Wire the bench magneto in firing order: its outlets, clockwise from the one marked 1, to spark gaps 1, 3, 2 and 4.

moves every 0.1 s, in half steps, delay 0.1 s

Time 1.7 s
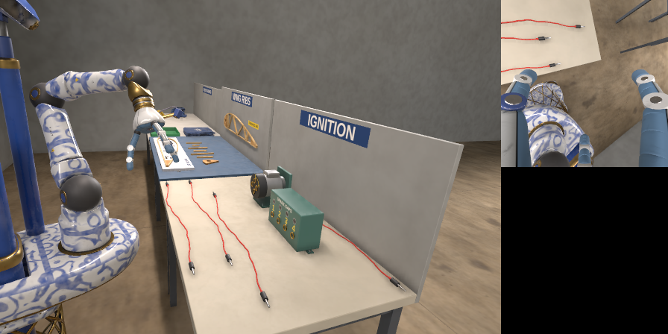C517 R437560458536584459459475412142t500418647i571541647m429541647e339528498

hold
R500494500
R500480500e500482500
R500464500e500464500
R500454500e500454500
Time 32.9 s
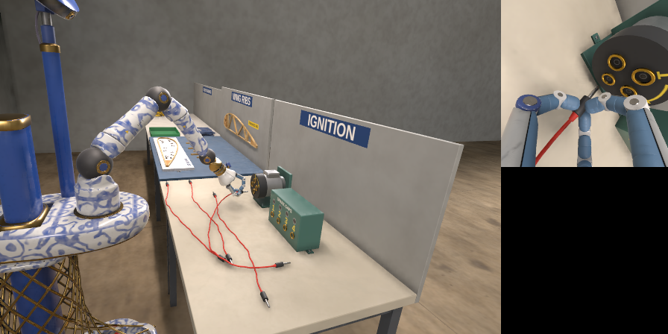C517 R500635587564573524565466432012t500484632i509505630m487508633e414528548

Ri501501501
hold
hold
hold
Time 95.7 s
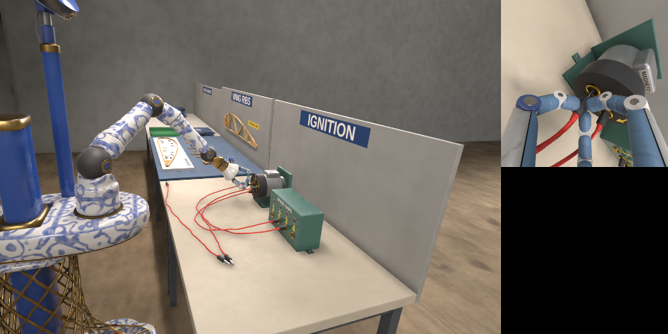C517 R507628597578558523555453431012t500484632i510505631m487508632e401539563

R504500502494492463500t500504497i498500498m505495496
R504500500494494465500t500504498
R502500500496496477500t500505497m506494495
Rt500506497i499499500m507493495
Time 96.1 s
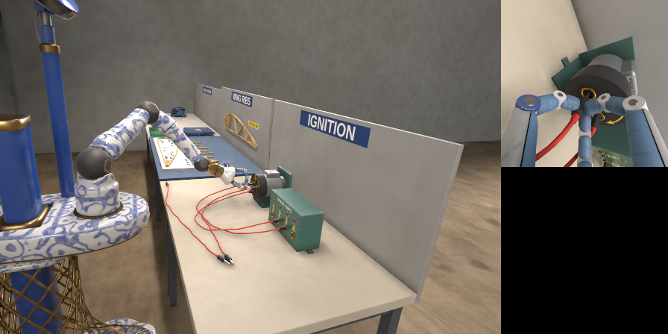C517 R508627597588540525546439435011t500484632i508505629m486508632e395547569

Rt500505497i500499500m506494495
Rt500506497i499499500m507493495
R502500500500500498500t500505497i499499499m506494495
R502502500499498486500t500502499i499500500m502498499
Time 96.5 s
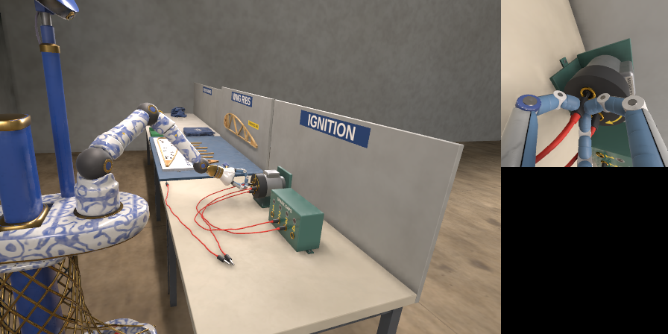C517 R508627597589539525545439435011t500484632i507504629m487508632e395547569

R502506498497496474500t500499500i501501500m499500500
R500512496493494467500i502501500m499501500
R501516494493494467500t500498500i503502500m498501500
R501514494496496477500
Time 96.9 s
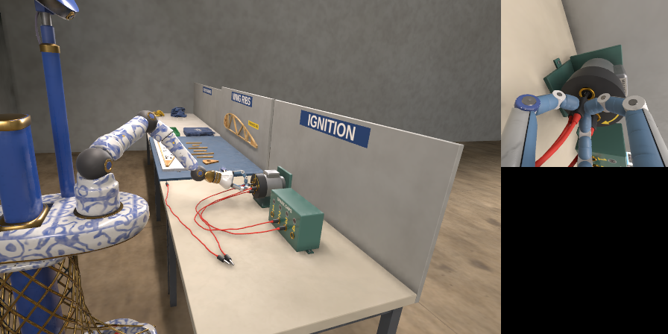C517 R508628597594520527533428439014t500482632i509505629m486509632e392560575

Rt500499500
R502504498m499500500
Rt500501500
Rt500503501i503502504m501498501
Rt500505501m503497501
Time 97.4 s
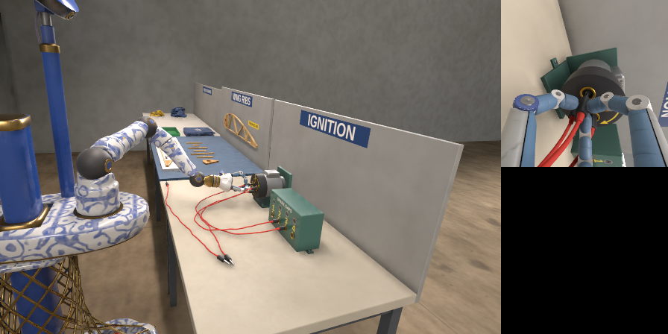C517 R508629597595516528530426440016t500482632i511506629m486510632e391563576

Rt500505500
Rt500500499i502501501m504497500
Rt500509494i488493492m511493491
Rt500517487i478487480m521487479
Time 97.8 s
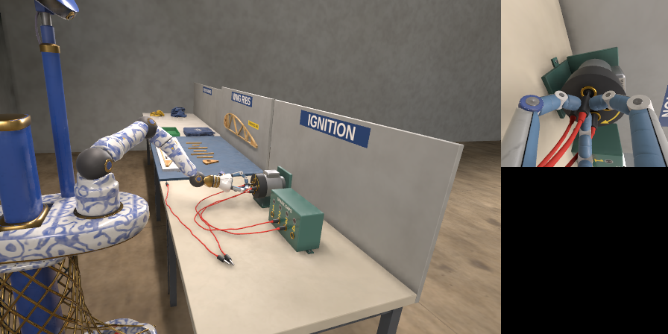C517 R508629597595516528530426440014t500485633i513508633m488508633e391563576

Rt500519486i477486478m521486478
Rt500520485i475485475m523485476
R502502498t500521483i472484472m525484473
Rt500523480i470483467m527483468
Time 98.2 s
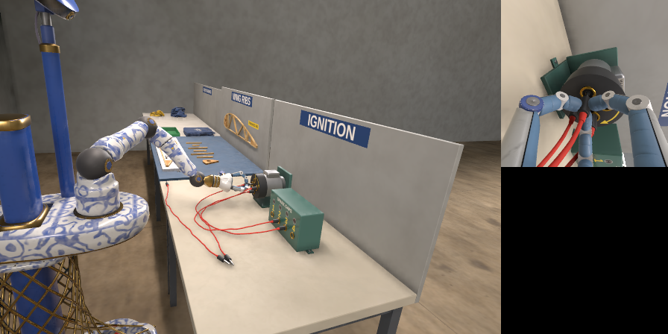C517 R508629597595516528530426440011t500487632i513508632m490508632e391563576

Rm527482469
hold
R504502498
R506502501
R510500501
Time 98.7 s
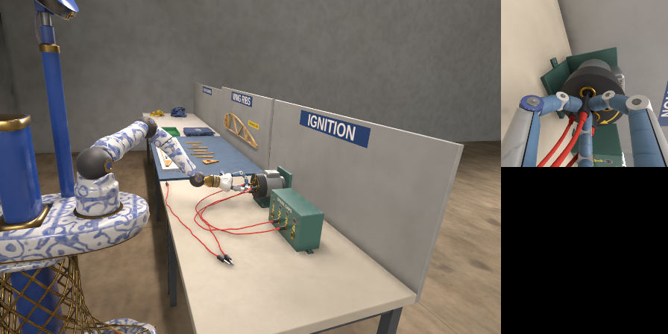C517 R508629597595516528530426440011t500487632i513508632m490508632e391563576

R516498504
R521498506
R523500507
R524500505
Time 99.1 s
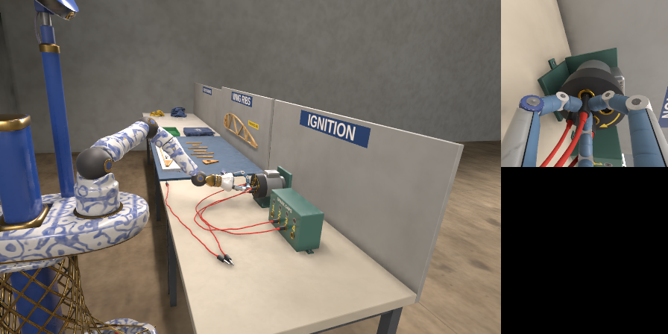C517 R510628598595516528530426440011t500487632i512508632m490508632e393563575

R527502507
R533502510
R531500509
R524500505
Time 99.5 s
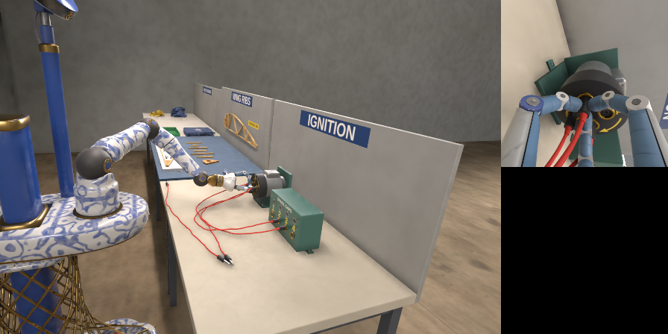C517 R512629599595516527530426440011t500487632i512508632m490508632e394564575

R522500504
hold
hold
R520500504t500521482i472483471m526483471e510506499
R516500502t500511491i483489485m515489485e508504499
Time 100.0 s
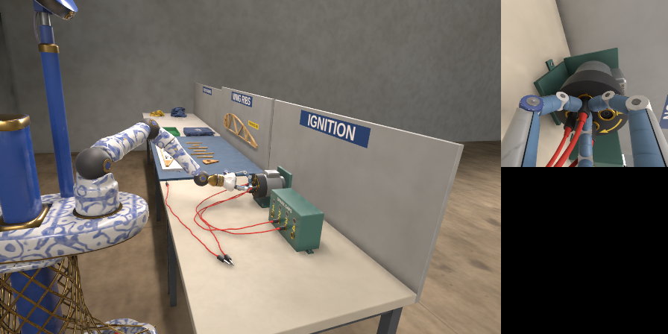C517 R512629599595516527530426439011t500487632i512508632m490508632e394564575

R514500501t500497499i499499497m499499497e510500497
R510500499t500490502i507504501m491504501e508496497
R496498496t500490502i509505502m490505502e496492500
R477494490500496502500t500492502i509505503m490505503
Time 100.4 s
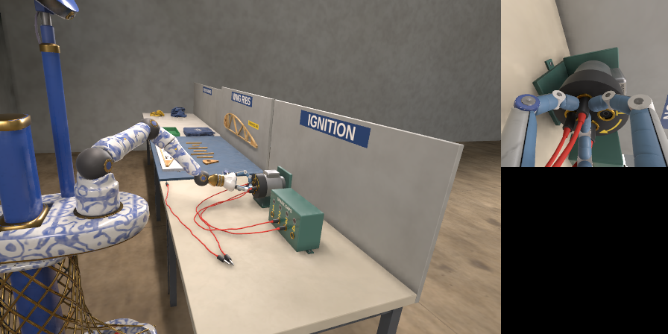C517 R512628599595516527530426440022t500479633i517510632m486509631e393564575

R456488479499496506500t500498500i504502501m490505502
R438480475497496514500i500501500m491504502
R438474479494492521500i499500500
R443474488493490529500t500501500m501499500
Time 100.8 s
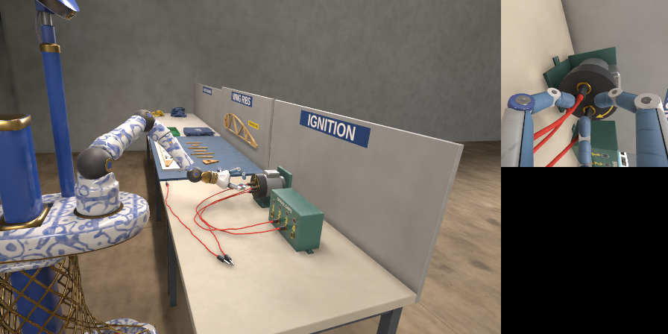C517 R501625594592526530539428443034t500477633i520512633m476514633e388550572

R450482495491488531500m504498500
R452488501491486531500
R453492507489484529500
R455494509489484529500
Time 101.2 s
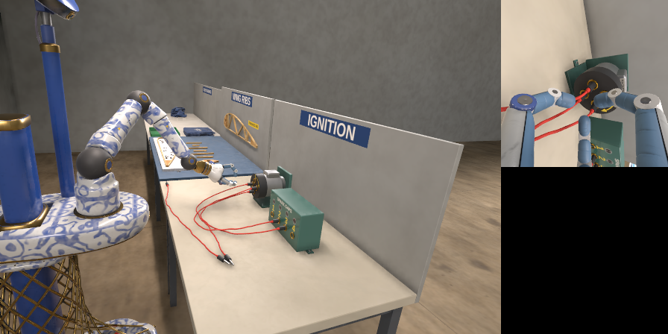C517 R489623594581547536559435453030t500477633i520512633m480512633e389531562

R455496509487484529500
R455496509487484529500
R455498509485484529500
R455498509485484529500
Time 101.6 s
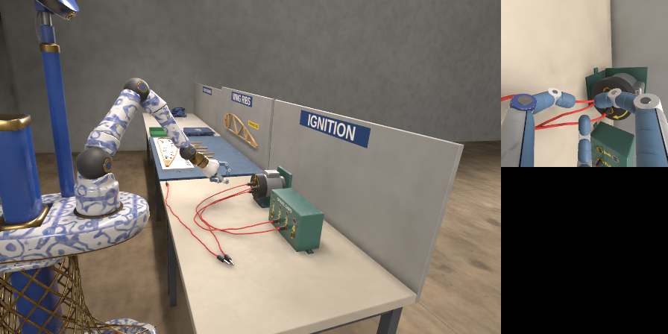C517 R479623596565566539576444467030t500477633i520512633m480512633e392520550

R455500511483482526500
R455500511483482524500
R455500511483482524500
R452498513484480522500
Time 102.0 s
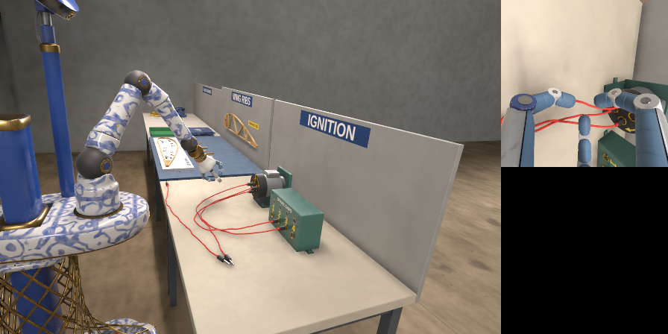C517 R469624598547580537588456484030t500477633i520512633m480512633e398514541

R448498513484478520500
R446498514486476519500
R440498514492472515500
R432498513501468512500
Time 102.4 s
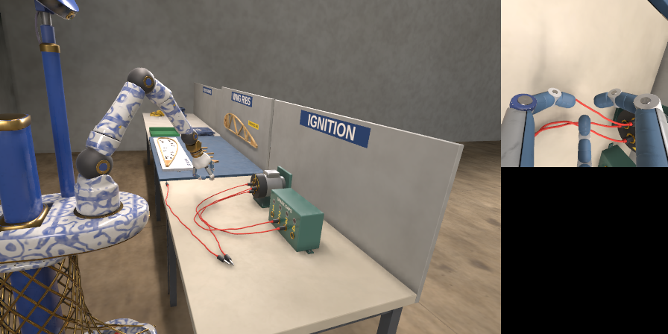C517 R457624601530589535594466504030t500477633i520512633m480512633e403512533

R428498515505466509500
R428498517509466507500
R430498515511466507500
R430498515513466507500
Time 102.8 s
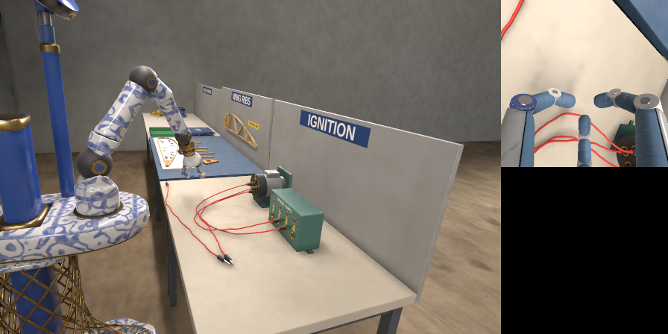C517 R441623604516588545592470526030t500477633i520512633m480512633e409510525

R430498515515466508500
R432500517517466508500
R434504519517466506500
R433510521515466506500
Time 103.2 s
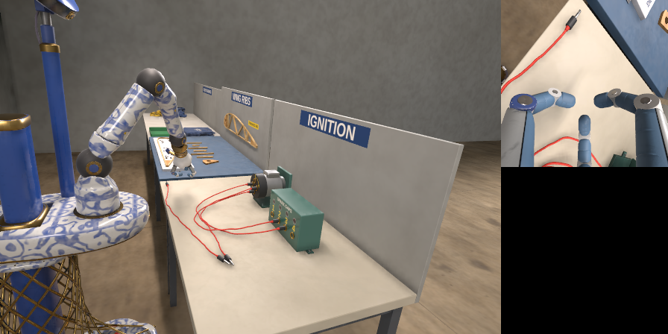C517 R426624608500583556583469546030t500477633i520512633m480512633e419513518

R435518525513466507500
R439530530513466507500
R444544538512470505500
R451554541506478505500
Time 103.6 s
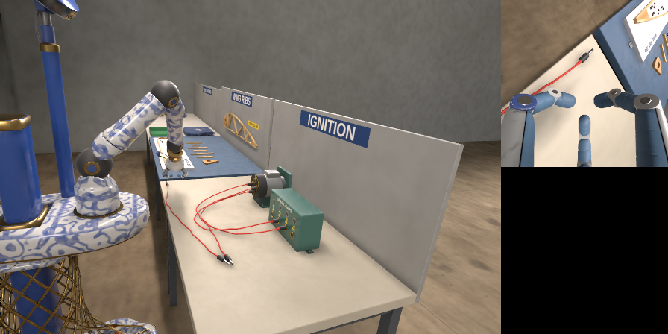C517 R412631615483577561571467562030t500477633i520512633m480512633e431525521

R466552535502488502500
R481540524
R491524513
hold
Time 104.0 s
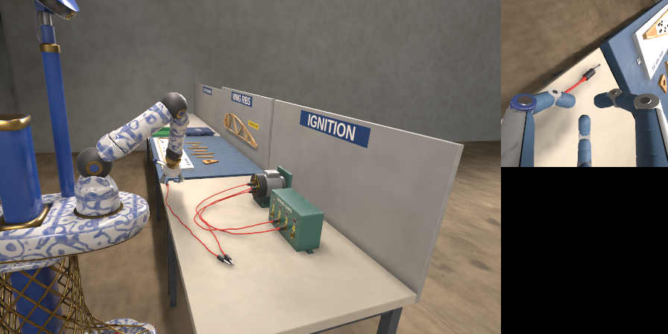C517 R407639621478577560568468566030t500477633i520512633m480512633e433532530

hold
hold
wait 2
R488512523
R475526548
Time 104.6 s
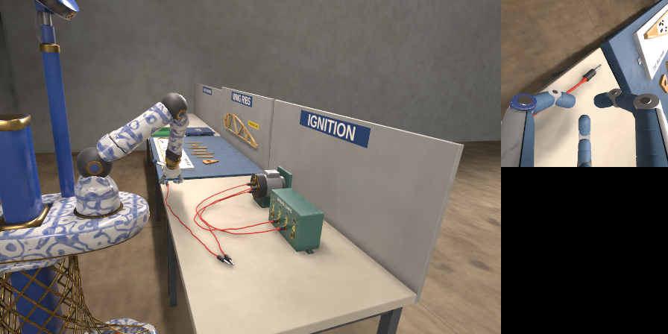C517 R407640621479577561568467565030t500477633i520512633m480512633e432533532

R470536557
R470538553498498500500
R475532542
R483526530
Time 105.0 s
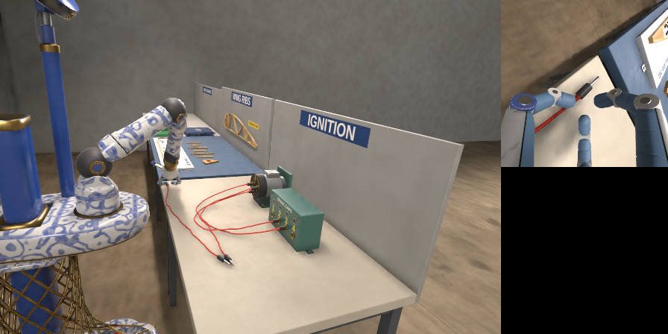C517 R400647633478577560568468566030t500477633i520512633m480512633e428540545

R490518517
R495512508
R500506502
hold
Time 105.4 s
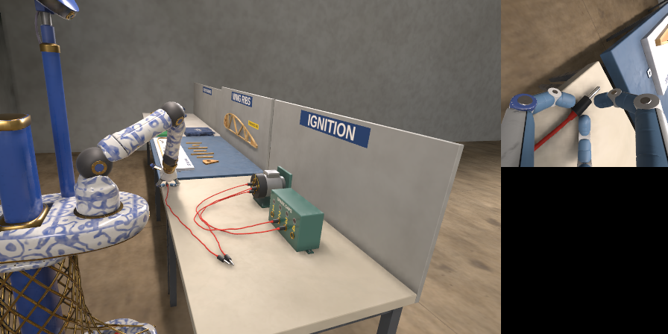C517 R398651637478577560568468566030t500477633i520512633m481512633e427542548

Rm499499500
hold
Rt500502500i497498500m502498500
R500502500t500505500i495497500m504497500
hold
R498502500502500502500t500504500i495497500m504497500
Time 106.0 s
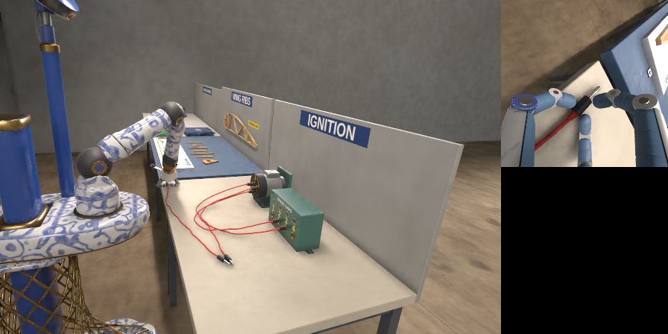C517 R398651637478577560568468566023t500480633i517510633m484510632e426542548

Rt500504500i495497500m504497500
R500502500t500504500
Rt500500499i498499498m501498499
Rt500503497i495497496m505496496
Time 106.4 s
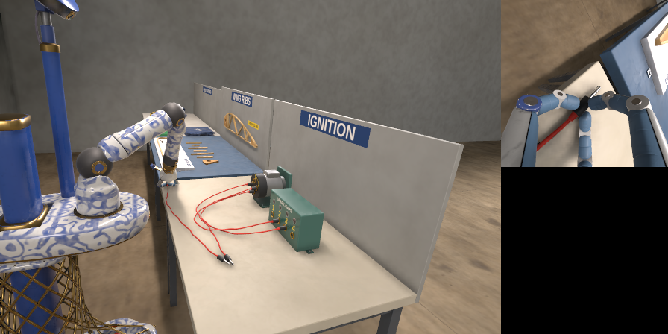C517 R398651637478577560568468566015t500484633i512507633m487509633e427543548

R498498502t500506495i492495493m509494493
R498486504t500507495i492495494m509493492
R497474508t500505496i496498498m508494494
R491468525t500505497i502501503m505493495
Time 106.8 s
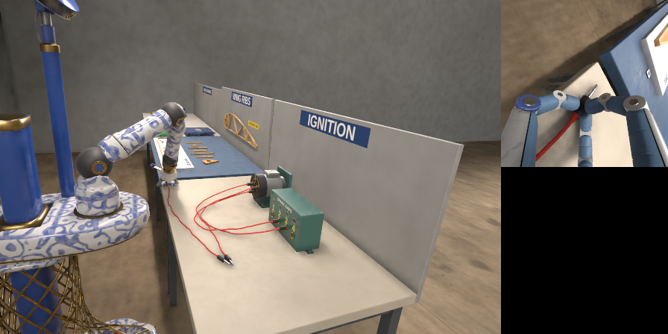C517 R398649637477577560568468566010t500484632i507504628m488509632e426541547

R483468546
R477476566
R472484577m504492495
R469486581
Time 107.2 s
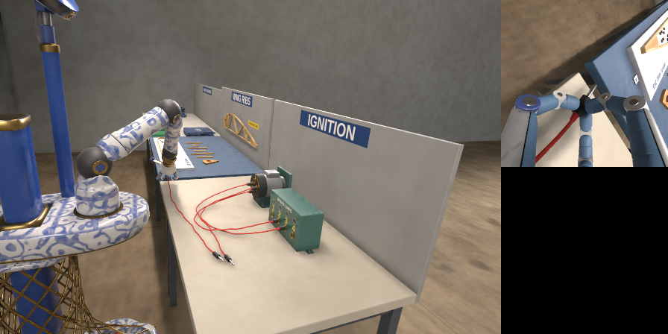C517 R394643649477576560568468566012t500484632i509505630m489509632e419542554

R472482577t500505496i499500500m505492494
R480472558t500506495i498499499m506491493
R488458535t500507495i497498499m507490492
R503444512502502498500i498499500m506491493
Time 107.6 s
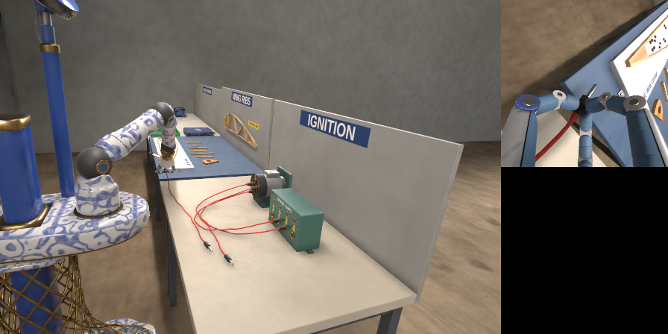C517 R389638663477576560568468566012t500483632i509505630m488509632e412543560

R517438492500506498500t500506496i500500501m504492494
R541434472500512500500m504491494
R561438458500520500500i501501501
R574452446502530500500i500500501m505491494
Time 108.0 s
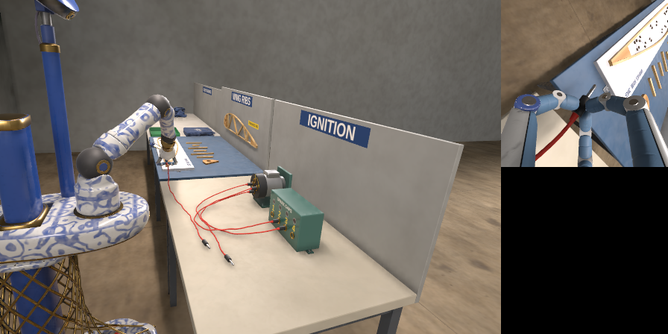C517 R395624660482576562572467561012t500483632i509505631m488508632e411532552

R579468440502536500500t500507496i499499500m507490493
R579482438500536500500t500508495i497498499m508490492
R579490436500538500500i496498498m509490491
R577496434500538500500i497498498
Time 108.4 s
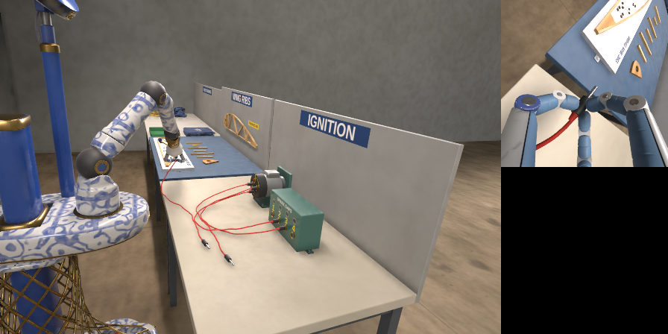C517 R412618647498575566586467540013t500483632i509505631m487507632e408520542

R578498432498538500500
R580500432498540498500
R577500434500538498500t500508494i499499500
R575500434500538498500
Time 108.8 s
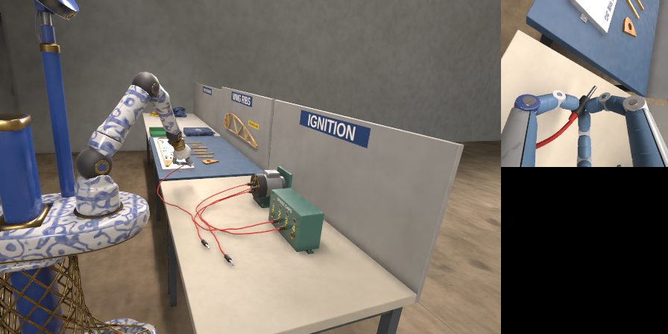C517 R429618633517575564593467513012t500483632i509505630m487507632e403514537

R578500430498540498500
R578500432498540498500
R575500434500538498500i500500501m509490490
R578500432500538498500e473496507
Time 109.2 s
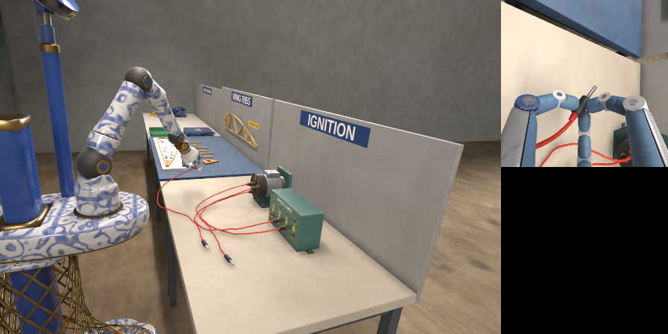C517 R447618617535574557593467486012t500483632i509505631m487507632e399511535

R578500432498538498500
R577500434498538498500
R577500434498540498500
R579502434498540498500
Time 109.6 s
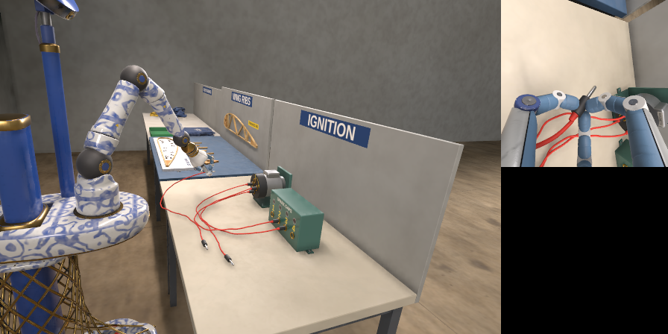C517 R464617602550574545585467460012t500483632i509505631m487507632e395511537

R581502438500538498500
R588504443500536498500
R593506454498532496500
R593510472498524498500
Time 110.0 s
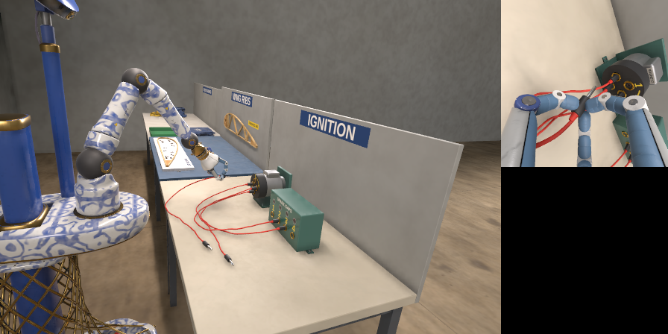C517 R483618589561573530571467438012t500483632i509505631m487507632e396515543

R590512489498516498500
R572512502
R547510509
R525506507
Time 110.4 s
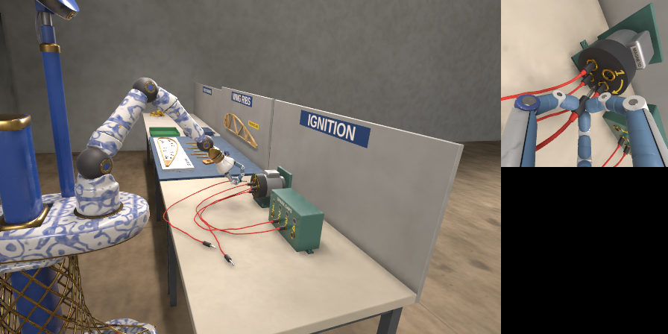C517 R500620586564573523564466431012t500483632i509505631m487507632e404523548

R508502503502500500500t500507495i501500501m508491492
Rt500506496i502501502m506493494
Ri502501501m507493493
hold
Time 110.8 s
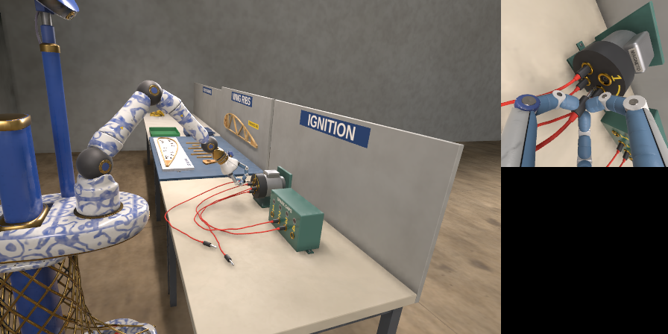C517 R502621587564573524564466431013t500483632i510505632m487507632e405523548

hold
hold
hold
R508500503503504492500
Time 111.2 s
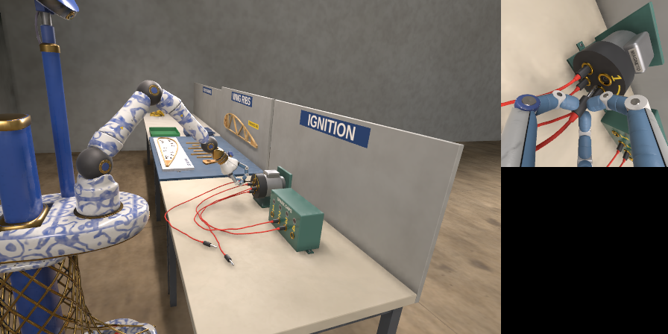C517 R502621587564573524564466431014t500483632i511506632m488508632e405523548

R516502504503506486500
R519502506503504490500
R521500506
R521500506
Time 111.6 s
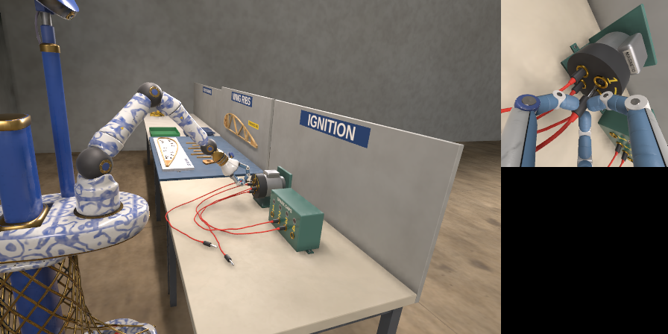C517 R506621588569568523560464428014t500483632i511506632m488508632e406526551

R517502506500500496500
R514500505503500486500
R510500505508498477500
R508500503511498473500t500504497i496498497m505495496
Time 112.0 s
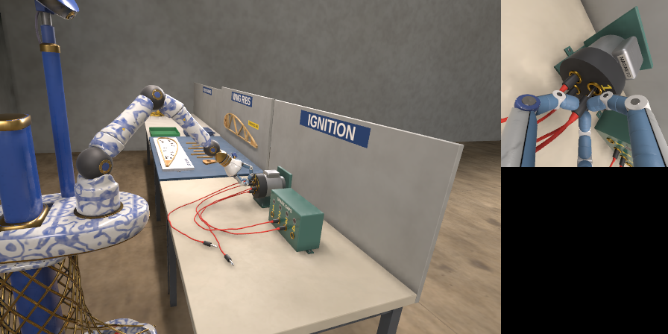C517 R509621589574563524557461428014t500483632i511506632m487508631e408528551

R506500501511498471500t500503498i497499498m503496497
R502500502509498469500
R502500502509498473500
R502500500506498485500t500504498i499499499m505495496
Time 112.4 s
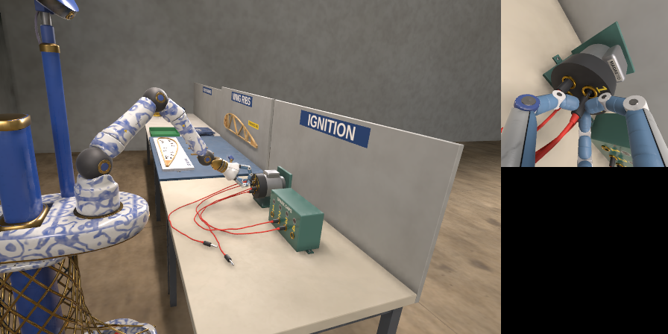C517 R510621590585544529549455425012t500483631i508505630m487508631e410532553

Rm505495497
R502500500500500498500i499499499m506494496
Rt500505497i498499498m507494495
Rt500506497i497499498m507493494
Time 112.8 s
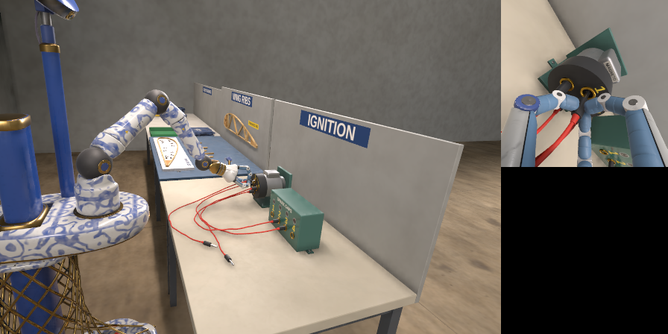C517 R510620590587539530547454425011t500483631i508504629m487508632e410532553

Rt500507497i497498498m508492494
Rt500507496i497498498m509492493
R504500498500500498500t500506497i498499499m507494495
R502502498503500488500t500502499i499500499m502498498
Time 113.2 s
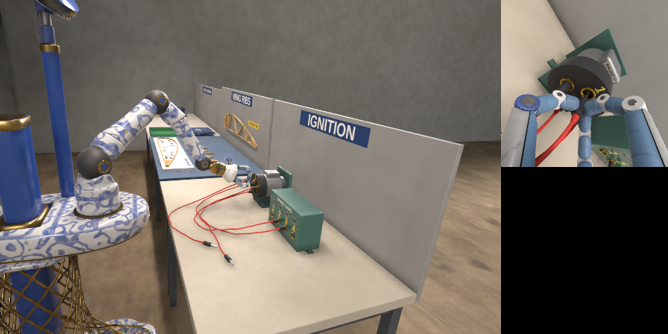C517 R510620590587539530547454425011t500483632i507504628m487508632e410533554

R500506500508498479500t500499500i501500500m499500500
R500512502509498473500t500498500i502501500m499501500
R500514500509498473500
R498512500506498483500m499500500
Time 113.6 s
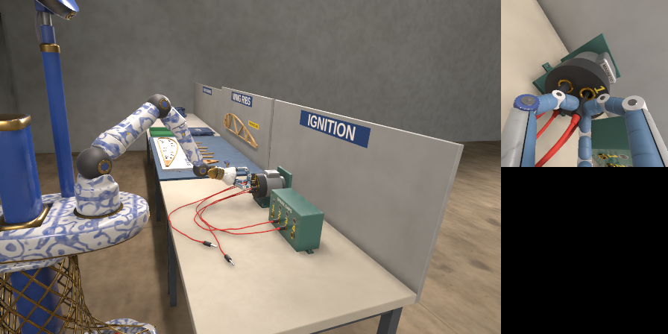C517 R510621590592523533540451423014t500482632i508505628m486509632e412541558

hold
Rt500501500i498499499
Ri497498499
Rt500503501i503502503m501499501
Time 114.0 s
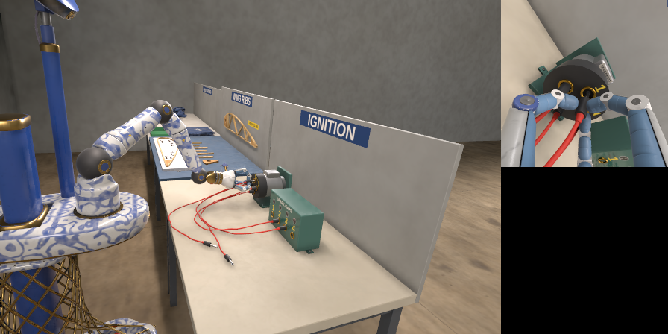C517 R510622590593517534538450422016t500482632i510506629m485509632e413542559

Rt500505501m503498501
hold
R502500500t500499500m504497500
Rt500509494i488493492m512493491
Rt500518486i477487480m522487478
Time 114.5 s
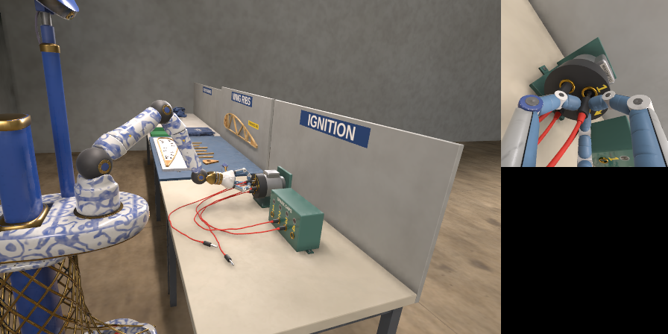C517 R510622590592517534538450422014t500484633i513508632m488507633e413542559

Rt500521484i475486476m523486475
Rt500518486i476486478m522487478
Rt500520484i474485474m524485475
Rt500521482i472483470m526484471
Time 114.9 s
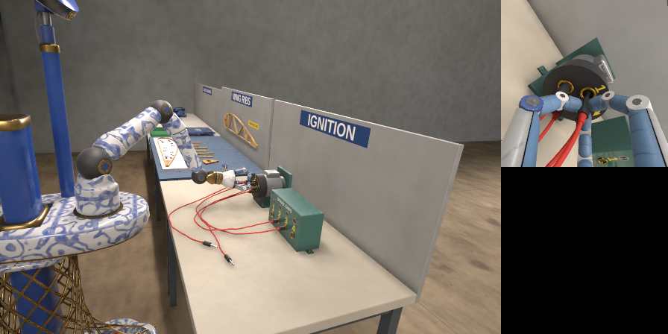C517 R510622590593517534538450422011t500487631i512508632m489507631e413542559

Rt500522481i471483468m527483469
hold
R502502500
hold
R504500500
R508498503
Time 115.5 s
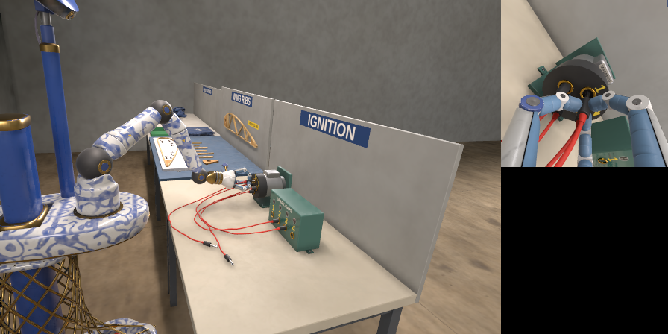C517 R511622590593517534538450422011t500487631i512508632m489507631e413542559

R512498503
R514500505
R515502506
R515502506
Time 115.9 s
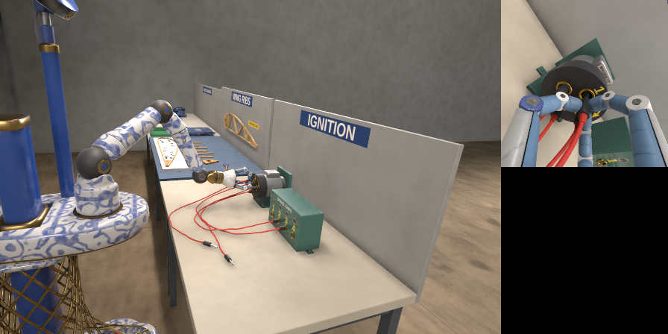C517 R512621591593517534538450422011t500487631i512508632m489508631e413543559

R512500503
R512502503
R514502503
hold
hold
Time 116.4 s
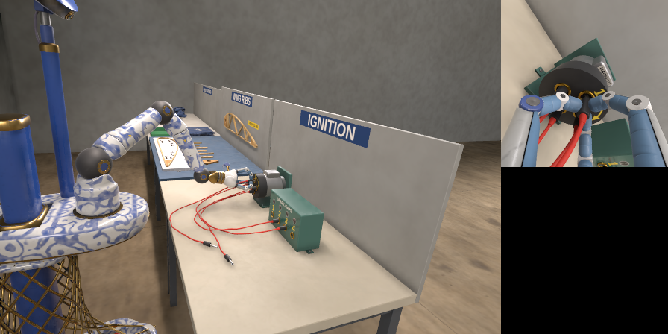C517 R513621591593517534538450422011t500488631i512508631m489508631e414543559

hold
hold
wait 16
R510502503500500502500t500516488i478486480m521486480
R506502503500500504500t500505497i492495495m508495495
